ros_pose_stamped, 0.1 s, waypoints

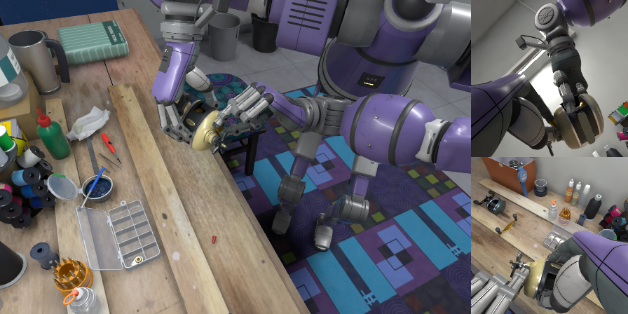R 453 -292 201, -9 50 -86, 83 -44 -34, 37, tips 17 26 123, 24 74 125, 5 82 126, -10 43 56. L 462 -251 215, 71 -62 -32, -15 32 -94, 1, tips 16 -35 123, 16 -58 126, 7 -45 63, -11 -43 56. Camera 821 -125 579, -63 -18 -75, -34 94 6
right_pose: {position: {x: 0.4527, y: -0.2918, z: 0.2011}, orientation: {x: -0.846, y: -0.464, z: -0.084, w: 0.249}}
right_gripper: {position: 0.0369}
right_thumb: {thumb_x: 0.0175, thumb_y: 0.0261, thumb_z: 0.1225}
right_index: {index_x: 0.0242, index_y: 0.0741, index_z: 0.1250}
right_middle: {middle_x: 0.0047, middle_y: 0.0820, middle_z: 0.1261}
right_ring: {ring_x: -0.0099, ring_y: 0.0430, ring_z: 0.0560}
left_pose: {position: {x: 0.4617, y: -0.2513, z: 0.2153}, orientation: {x: -0.284, y: 0.762, z: -0.511, w: 0.278}}
left_gripper: {position: 0.0009}
left_thumb: {thumb_x: 0.0163, thumb_y: -0.0355, thumb_z: 0.1234}
left_index: {index_x: 0.0158, index_y: -0.0580, index_z: 0.1261}
left_middle: {middle_x: 0.0066, middle_y: -0.0448, middle_z: 0.0628}
left_ring: {ring_x: -0.0107, ring_y: -0.0427, ring_z: 0.0557}

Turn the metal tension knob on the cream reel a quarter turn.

right_pose: {position: {x: 0.4528, y: -0.2926, z: 0.2010}, orientation: {x: -0.845, y: -0.465, z: -0.082, w: 0.251}}
right_gripper: {position: 0.0222}
right_thumb: {thumb_x: 0.0225, thumb_y: 0.0521, thumb_z: 0.1146}
right_index: {index_x: 0.0219, index_y: 0.0608, index_z: 0.1226}
right_middle: {middle_x: 0.0052, middle_y: 0.0588, middle_z: 0.1173}
right_ring: {ring_x: -0.0099, ring_y: 0.0426, ring_z: 0.0560}
left_pose: {position: {x: 0.4610, y: -0.2512, z: 0.2162}, orientation: {x: -0.278, y: 0.756, z: -0.520, w: 0.284}}
left_gripper: {position: 0.0021}
left_thumb: {thumb_x: 0.0163, thumb_y: -0.0345, thumb_z: 0.1234}
left_index: {index_x: 0.0158, index_y: -0.0590, index_z: 0.1261}
left_middle: {middle_x: 0.0066, middle_y: -0.0448, middle_z: 0.0627}
left_ring: {ring_x: -0.0107, ring_y: -0.0427, ring_z: 0.0556}
